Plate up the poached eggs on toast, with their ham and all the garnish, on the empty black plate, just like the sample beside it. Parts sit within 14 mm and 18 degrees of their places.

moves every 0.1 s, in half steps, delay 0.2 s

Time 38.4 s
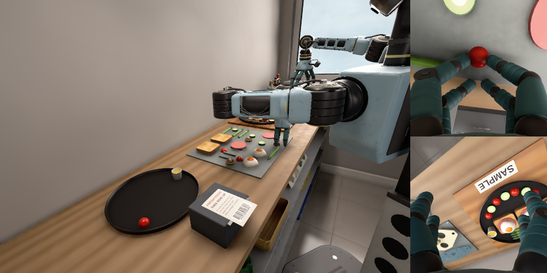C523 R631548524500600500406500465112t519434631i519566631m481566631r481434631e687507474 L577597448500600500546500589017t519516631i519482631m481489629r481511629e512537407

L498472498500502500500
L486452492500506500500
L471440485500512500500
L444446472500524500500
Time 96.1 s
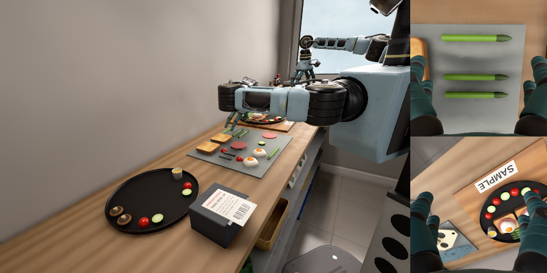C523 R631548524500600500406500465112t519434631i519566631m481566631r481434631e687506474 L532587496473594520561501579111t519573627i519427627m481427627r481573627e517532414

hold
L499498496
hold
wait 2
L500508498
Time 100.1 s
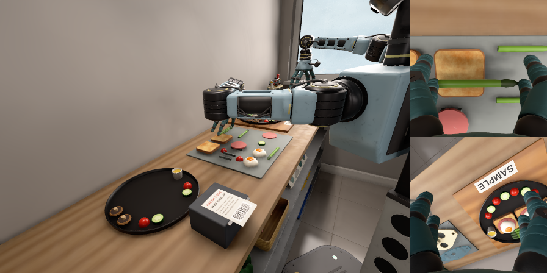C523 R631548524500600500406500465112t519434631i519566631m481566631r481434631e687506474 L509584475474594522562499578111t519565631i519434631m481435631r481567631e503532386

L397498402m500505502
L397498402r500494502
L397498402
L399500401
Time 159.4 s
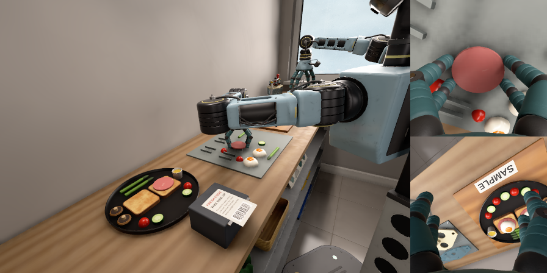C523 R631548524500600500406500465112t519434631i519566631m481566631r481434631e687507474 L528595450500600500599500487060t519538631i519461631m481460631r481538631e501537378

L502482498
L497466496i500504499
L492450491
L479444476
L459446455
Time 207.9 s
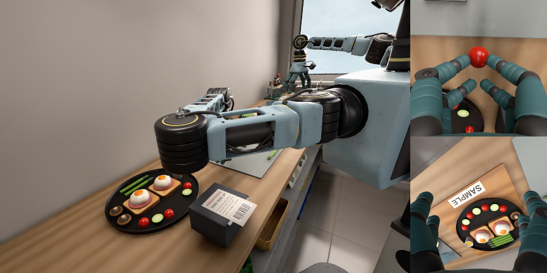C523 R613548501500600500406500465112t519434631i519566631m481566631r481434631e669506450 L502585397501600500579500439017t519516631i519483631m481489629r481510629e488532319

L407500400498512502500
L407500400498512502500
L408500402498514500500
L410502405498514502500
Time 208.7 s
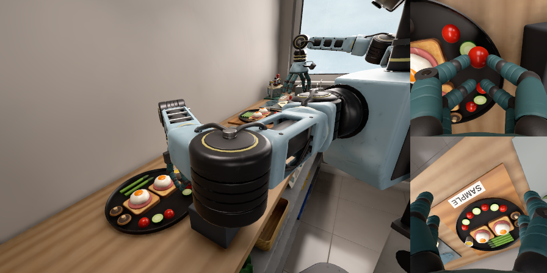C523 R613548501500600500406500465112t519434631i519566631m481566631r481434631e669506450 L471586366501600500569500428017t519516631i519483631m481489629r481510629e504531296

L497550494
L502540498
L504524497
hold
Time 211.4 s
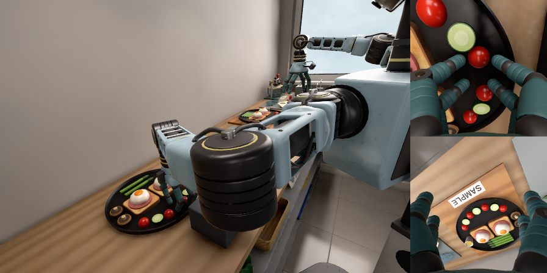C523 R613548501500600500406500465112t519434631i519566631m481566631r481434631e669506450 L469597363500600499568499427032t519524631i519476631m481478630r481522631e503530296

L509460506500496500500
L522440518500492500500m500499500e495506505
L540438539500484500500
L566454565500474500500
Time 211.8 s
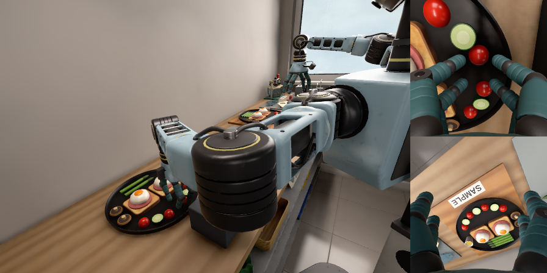C523 R613548501500600500406500465112t519434631i519566631m481566631r481434631e669506450 L470592365500600499569499428032t519524631i519476631m481477631r481524631e503530296

L584474586500468500500
L594490598500462500500
L599496601502462500500
L601498603502460500500
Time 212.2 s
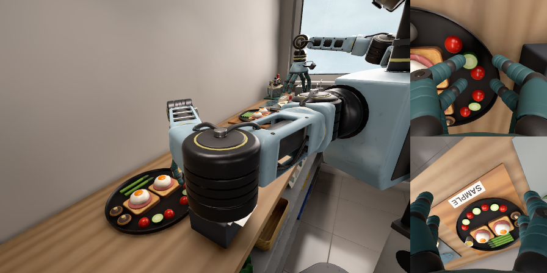C523 R613548501500600500406500465112t519434631i519566631m481566631r481434631e669506450 L482586377500600499580500441032t519524631i519476631m481476631r481524631e498531303

L603498602502460500500
L603498602502460500500
L603500602502460500500
L601500603502460500500
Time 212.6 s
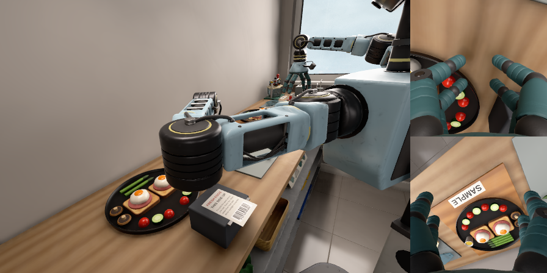C523 R613548501500600500406500465112t519434631i519566631m481566631r481434631e669506450 L499586395499600499592500461032t519524631i519476631m481476631r481524631e488532319

Re498500500 L601500603502460500500e473508646
L601500603502460500500
L601498603502460500500
L601498603502460500500
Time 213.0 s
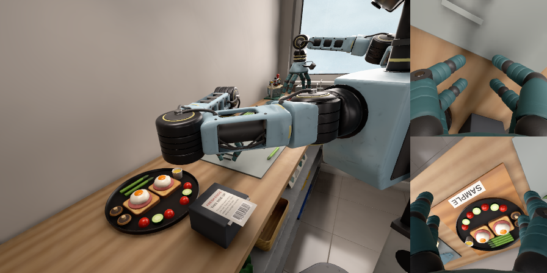C523 R613548501500600500406500465112t519434631i519566631m481566631r481434631e669506450 L516586412499600499599501484032t519524631i519476631m481476631r481524631e482534344

L601500603502460500500
L601500603502460500500
L601502601504460499500
L599502599504462499500e563496624
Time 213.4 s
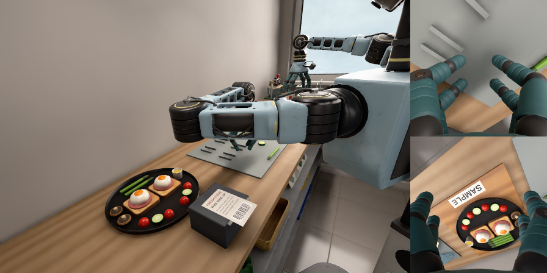C523 R613548501500600500406500465112t519434631i519566631m481566631r481434631e669506450 L533586429499600499600501507032t519524631i519476631m481476631r481524631e487535369

L594504594504464499500e568496611
L587504589502466500500
L574504575502470500500
L555506554502478500500
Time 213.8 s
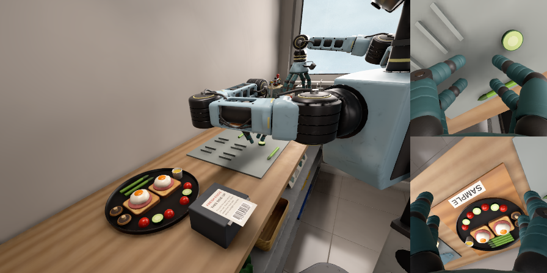C523 R613548501500600500406500465112t519434631i519566631m481566631r481434631e669506450 L549586446499600499596501529032t519524631i519476631m481476631r481524631e498534389

L533504534504486499500
L515502515
hold
hold
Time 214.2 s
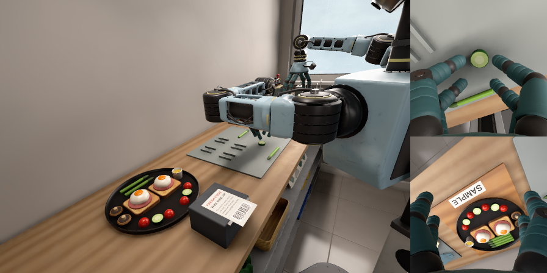C523 R613548501500600500406500465112t519434631i519566631m481566631r481434631e669506450 L557587453499600500592501539032t519524631i519476631m481476631r481524631e505535397

L500500498500500500500
hold
hold
L500508498
L499518496t500496499i500505499m500506499r500495499
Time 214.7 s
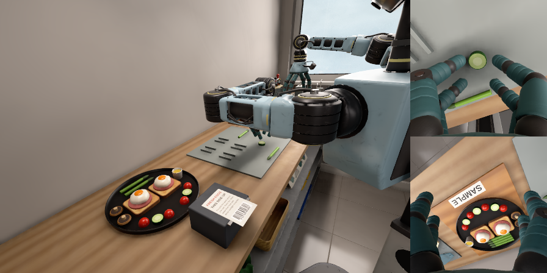C523 R613548501500600500406500465112t519434631i519566631m481566631r481434631e669506450 L557587453500600500592500539032t519524631i519476631m481476631r481524631e505535397

L499534496t500497500i500502500m500502500r500498500
L497546496t500497499i500504499m500505499r500496499
L497544496t500501501i500499501m500499501r500501501
L499536496t500500501i500500501r500500501
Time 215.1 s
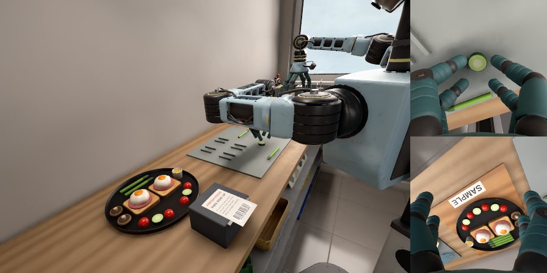C523 R613548501500600500406500465112t519434631i519566631m481566631r481434631e669506450 L557591453500600500592500539027t519522631i519478630m481479631r481522630e505537396

L499520496r500501501
Lm500499500
hold
hold
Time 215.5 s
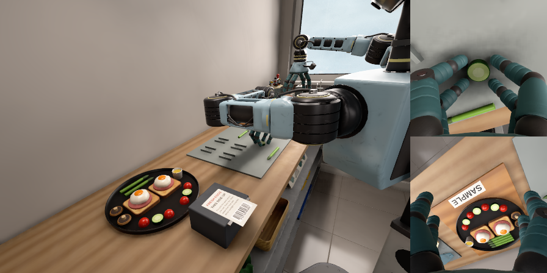C523 R613548501500600500406500465112t519434631i519566631m481566631r481434631e669506450 L556596453500600500592500539027t519522632i519478631m481478631r481522631e505539396

Lt500500499
hold
Lt500494500i500506500m500505500r500495500
Lt500496500
Lt500496500i500506500m500505500r500495500
Lt500495500i500506500m500505500r500495500
Li500506500m500505500r500495500
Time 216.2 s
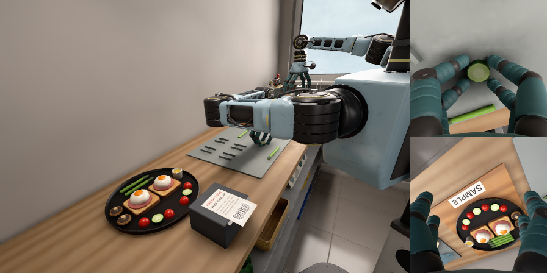C523 R613548501500600500406500465112t519434631i519566631m481566631r481434631e669506450 L556597453500600500592500539018t519518631i519483631m481482631r481519631e505539396

Lt500495500i500506500m500505500r500495500
Lt500495500i500506500m500505500r500495500
Lt500499499i500502499m500501499r500499499
Lt500497498i500506497m500506497r500494497
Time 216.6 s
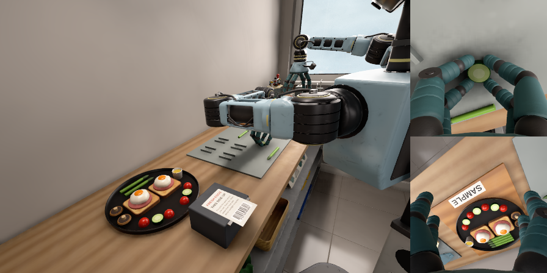C523 R613548501500600500406500465112t519434631i519566631m481566631r481434631e669506450 L556596453500600500592500539009t519513631i519488632m481486631r481514631e505539396

Li500507497m500507497r500493497
L500494498
L500482498
L495462493
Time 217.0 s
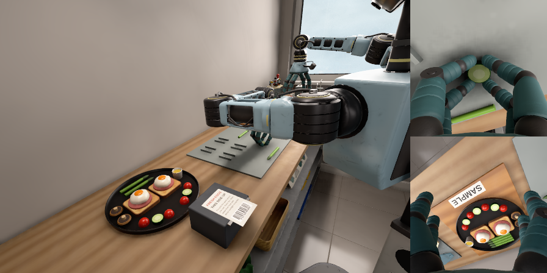C523 R613548501500600500406500465112t519434631i519566631m481566631r481434631e669506450 L556597453500600500592500539004t519511630i519491630m481488630r481513630e505539396

L486442482500498500500
L468438463500494500500
L445452439500490500500
L425472419500486500500
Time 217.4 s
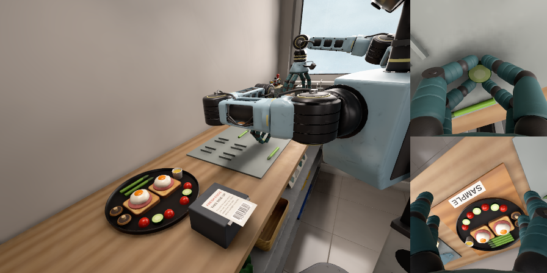C523 R613548501500600500406500465112t519434631i519566631m481566631r481434631e669506450 L555590452500600500592500539003t519511630i519492630m481489630r481512630e503536394

L414486405500486500500
L409494400498484498500
L409498398498484500500
L407500398498484500500
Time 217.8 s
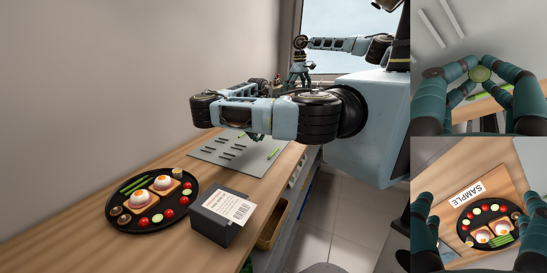C523 R613548501500600500406500465112t519434631i519566631m481566631r481434631e669506450 L543585439500600501589500546003t519511630i519492630m481489630r481512630e491534378

L409500398498484500500
L409500398498484500500
L409500398498484500500
L409500398498484500500
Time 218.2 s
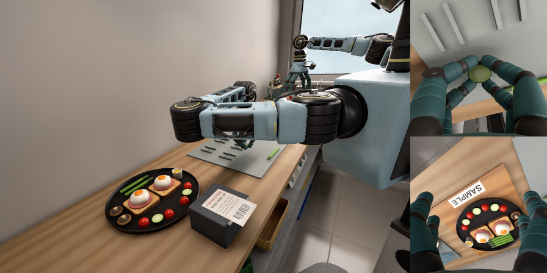C523 R613548501500600500406500465112t519434631i519566631m481566631r481434631e669506450 L527585422500600501584499554003t519511630i519492630m481489630r481512630e483534355

L409500398498484500500
L409500400498484500500
L409500398498484500500
L409500398498484500500
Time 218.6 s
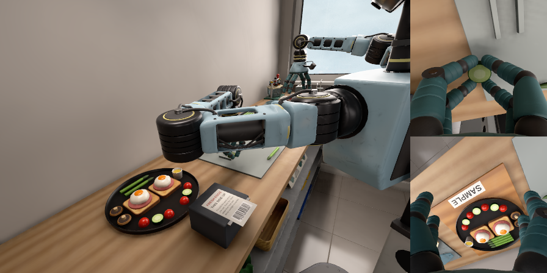C523 R613548501500600500406500465112t519434631i519566631m481566631r481434631e669506450 L511585405501600501579499562003t519511630i519492630m481490630r481512630e484533330

L409500398498484500500e551494386
L407500398498484502500
L409500398498484502500
L409500398498484502500
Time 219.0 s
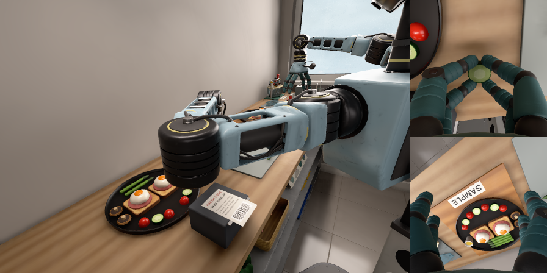C523 R613548501500600500406500465112t519434631i519566631m481566631r481434631e669506450 L495585389501600501573499569003t519511630i519492630m481490630r481512630e493531309

L409498398498484500500e552498441
L412504403498484500500e544500455
L420518412498486500500e537500462
L437536427498488502500e526500477
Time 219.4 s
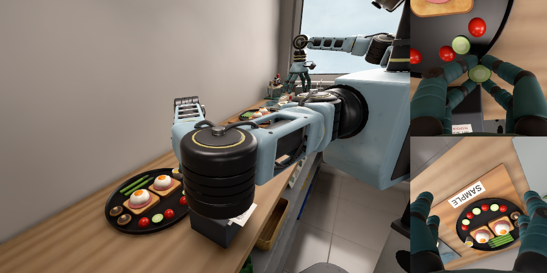C523 R613548501500600500406500465112t519434631i519566631m481566631r481434631e669506450 L477585370501600501565499576003t519511630i519492630m481490630r481512630e502531297

L456550450
L476556470498496502500
L491550483
L498534492
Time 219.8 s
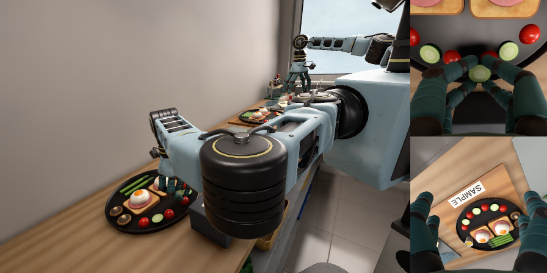C523 R613547501500600500406500465112t519434631i519566631m481566631r481434631e669506450 L469592361501600501561499579003t519511630i519492630m481490630r481512630e506531294

hold
hold
L502500500
hold
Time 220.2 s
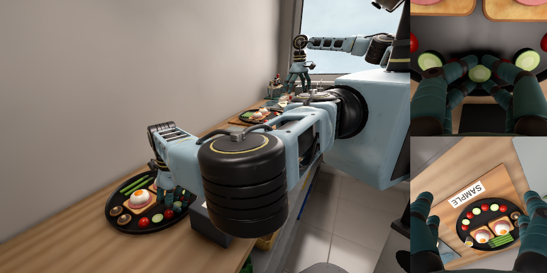C523 R613548501500600500406500465112t519434631i519566631m481566631r481434631e669506450 L468597360500600500561500579003t519511630i519492630m481490630r481512630e506530294

hold
Li500503499m500503499r500496499
Lt499503501i500497500m500498500r500501500
Lt499507501i500491501m500493501r500506501
Lt499508501i500490501m500491501r500507501
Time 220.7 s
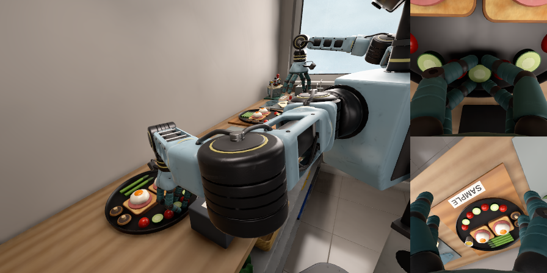C523 R613548501500600500406500465112t519434631i519566631m481566631r481434631e669506450 L467598360500600500561500579003t519511630i519491630m481490630r481512630e505530294

Lt500507500i500491500m500492500r500507500
Lt500503500i500495500m500495500r500504500
Li500498500m500498500r500501500
hold
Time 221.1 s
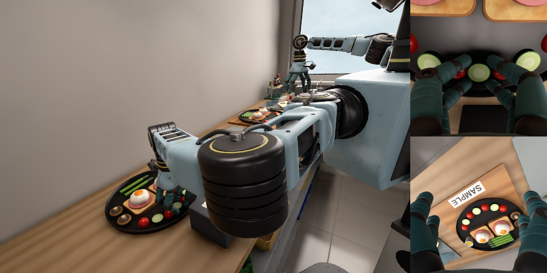C523 R613548501500600500406500465112t519434631i519566631m481566631r481434631e669506450 L467597360500600500561500579022t518520631i519481631m481481631r481519631e506530294

L502494500
L502486500
L502480500
L502476498
L504480497
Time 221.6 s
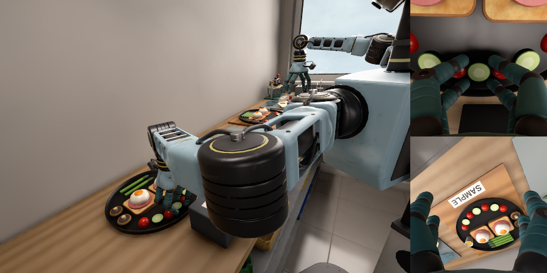C523 R613548501500600500406500465112t519434631i519566631m481566631r481434631e669506450 L467596360500600500561500579023t518520631i519480631m481480631r481520631e506530294

hold
L502494500
hold
hold
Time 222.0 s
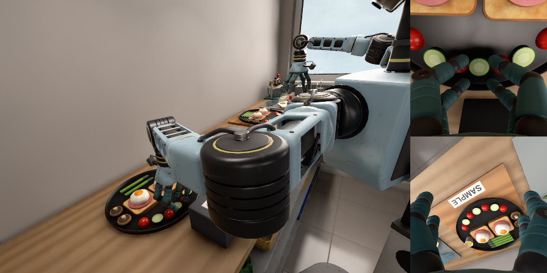C523 R613548501500600500406500465112t519434631i519566631m481566631r481434631e669506450 L468594360500600500561500579023t518520631i519480631m481480631r481520631e506530294

hold
L512494508t500506500i500494500m500494500r500506500
L522486518t500518500i500482500m500482500r500518500
L537476535t500529500i500471500m500471500r500529500e486506513
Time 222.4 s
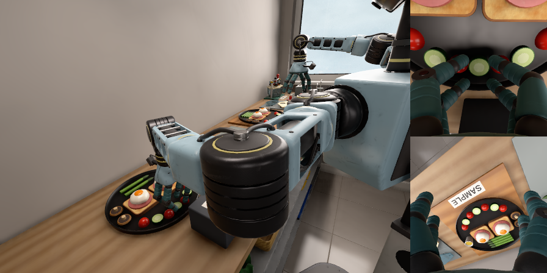C523 R613548501500600500406500465112t519434631i519566631m481566631r481434631e669506450 L468593360500600500561500579025t518521631i519479631m481479631r481520631e506530294

L553470553t500535500i500464500m500464500r500536500e479508518
L569470570t500533497i500461495m500462495r500539495e469510528
L581474580t500525495
L590482586500502500500i500484495
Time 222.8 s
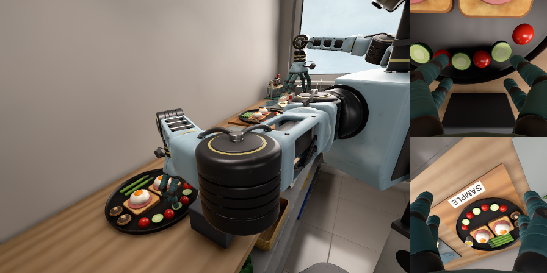C523 R613547501500600500406500465112t519434631i519566631m481566631r481434631e669506450 L475589368500600500561500579100t518559631i519443632m481443632r481557632e503531296

L595490590
L599494591
L601498590502502498500
L603498588m500499500
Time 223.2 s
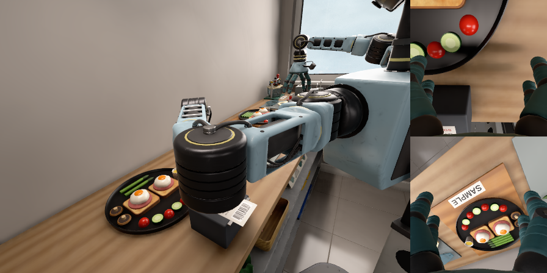C523 R613548501500600500406500465112t519434631i519566631m481566631r481434631e669506450 L491587383499600499561501579111t518573627i519427627m481428627r481572627e494531307

L605500588
L606500585
L608498585
L611498580502502500500
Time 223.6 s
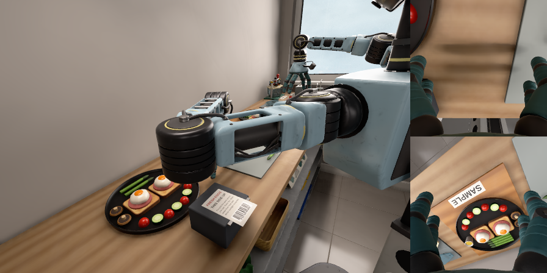C523 R613548501500600500406500465112t519434631i519566631m481566631r481434631e669506450 L508587398500600499562501579111t518573627i519427627m481427627r481573627e485532325

L613498578e486506647
L615500576
L615500576
L616500573
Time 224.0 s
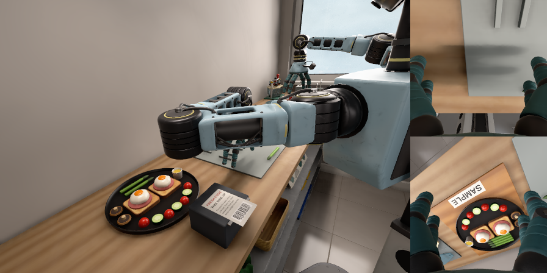C523 R613548501500600500406500465112t519434631i519566631m481566631r481434631e669506450 L527587411499600500562501578111t518573627i519427627m481427627r481573627e483534350

L616500571502502498500
L611498566
L601498558
L578500544
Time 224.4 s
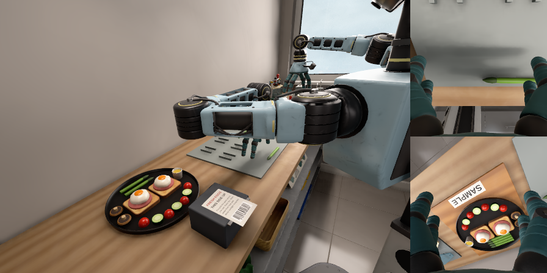C523 R613548501500600500406500465112t519434631i519566631m481566631r481434631e669506450 L546587424500600499563501578111t518573627i519427627m481427627r481573627e489535374

L553500530
L528500517
hold
hold
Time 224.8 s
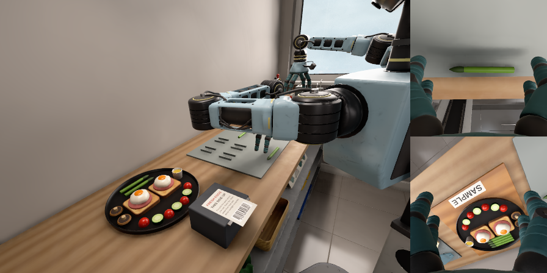C523 R613548501500600500406500465112t519434631i519566631m481566631r481434631e669506450 L557587430500600500563500578111t518573627i519427627m481427627r481573627e495536385

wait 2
L502500498
L502504498
L499514496
L499530496e500508498
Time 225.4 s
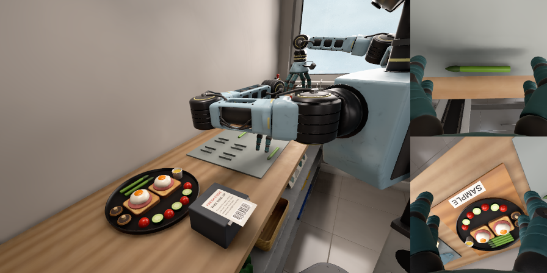C523 R613548501500600500406500465112t519434631i519566631m481566631r481434631e669506450 L558587430500600500563500578111t518573627i519427627m481427627r481573627e495536386

L497544496e502512500
L497550496500502502500
L499544496
L499530496
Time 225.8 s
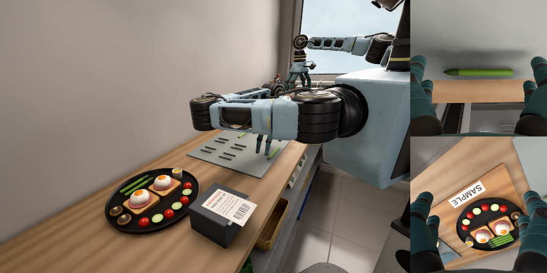C523 R613548501500600500406500465112t519434631i519566631m481566631r481434631e669506450 L557592430500600500563500577111t518573627i519427627m481427627r481573627e495538385

L502514498
hold
hold
hold
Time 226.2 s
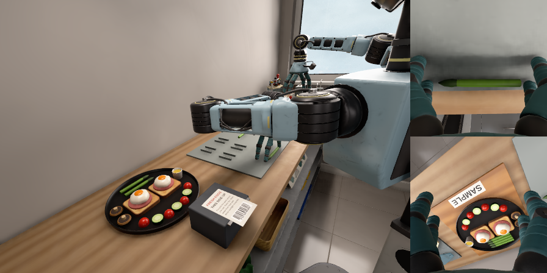C523 R613548501500600500406500465112t519434631i519566631m481566631r481434631e669506450 L557597430500600500564500577111t518573627i519427627m481427627r481573627e495539385

hold
hold
L499500496
hold
hold
L500500498
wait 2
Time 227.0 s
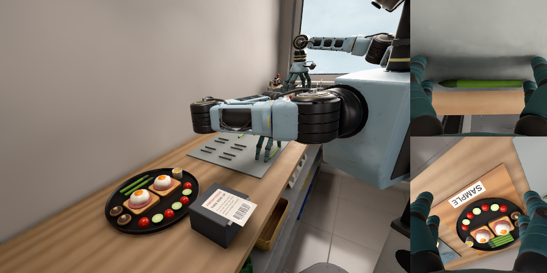C523 R613548501500600500406500465112t519434631i519566631m481566631r481434631e669506450 L557598430500600500564500577111t518573627i519427627m481427627r481573627e495539385

Lt500495503i500505503m500504503r500497503
hold
Lt500495503i500505503m500505503r500495503
Lt500499501i500502501m500502501
Lt500496501i500506502m500506502r500492503
Lt500496501i500506502m500506502r500492503
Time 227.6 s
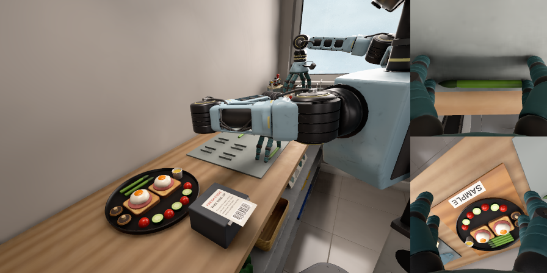C523 R613548501500600500406500465112t519434631i519566631m481566631r481434631e669506450 L557597430500600500564500577111t518569630i519431630m481430629r481570629e495539385

L500500498
Lt500498501
Lm500504502
Li500502501r500495502
hold
Li500502501r500495502
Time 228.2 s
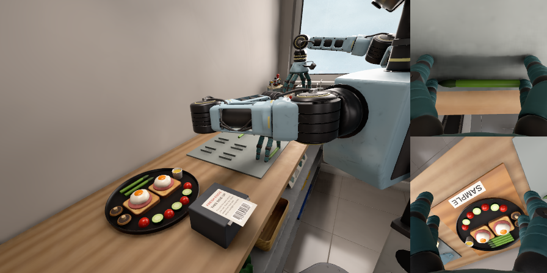C523 R613548501500600500406500465112t519434631i519566631m481566631r481434631e669506450 L557597430500600500564500577111t518566631i519435631m481433630r481567631e495539385

L500498498
L500488498
L497472496500498500500m500503501r500496501
L487450494500490500500t500501500i500501500
L473436489500480500500t500501500i500499500m500502501r500499500
L458442484500468500500
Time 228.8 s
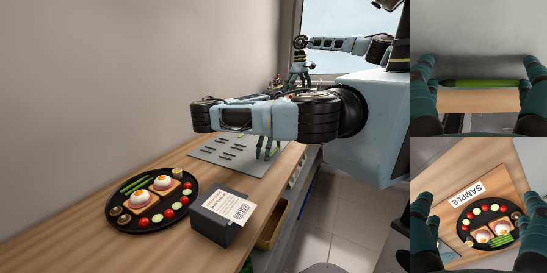C523 R613548501500600500406500465112t519434631i519566631m481566631r481434631e669506450 L557595430500600500563500577111t518565631i519436632m481433630r481566631e495538384

L464464485500474500500m500503501
hold
Lm500504501r500498501
hold
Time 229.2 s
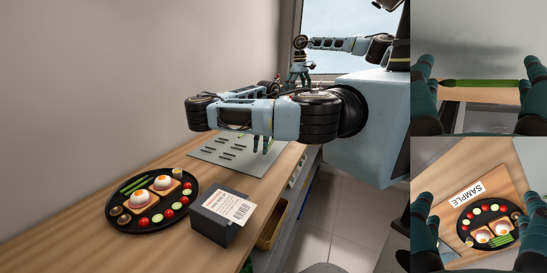C523 R613548501500600500406500465112t519434631i519566631m481566631r481434631e669506450 L551586428500600500551500586111t518566631i519435632m481433631r481567630e491535379

Lm500504501
Lr500496502
L497498494500496500500
L484498491500488500500
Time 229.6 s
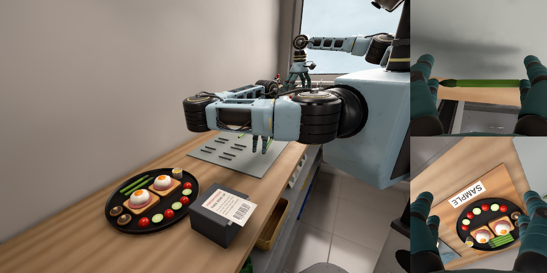C523 R613548501500600500406500465112t519434631i519566631m481566631r481434631e669506450 L551586428500600500550500586111t518566631i519435632m481434631r481568630e491535379

L469496488500478500500m500504502r500495502
L454494482500466500500
L443492479500458500500
L436492476500454500500r500495502
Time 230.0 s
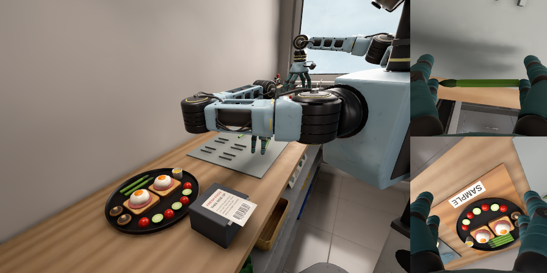C523 R613548501500600500406500465112t519434631i519566631m481566631r481434631e669506450 L546586426500600500541500591111t518566631i519435632m481434631r481567631e489534375

L434494474500452500500
L434496474500452500500r500494502
L434496474500452500500m500505502
L434498476500452502500
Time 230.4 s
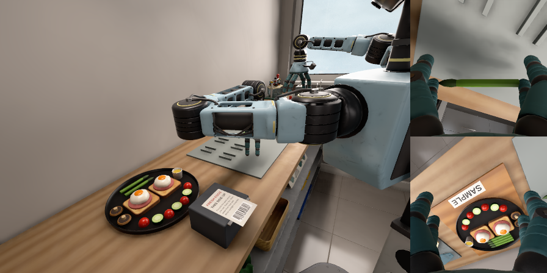C523 R613548501500600500406500465112t519434631i519566631m481566631r481434631e669506450 L535585422500600500514500599111t518566631i519435632m481434631r481566631e485534364

L434498476498452502500r500495501
L434500476498452502500m500506502
L434498476498452500500
L436498476500452500500
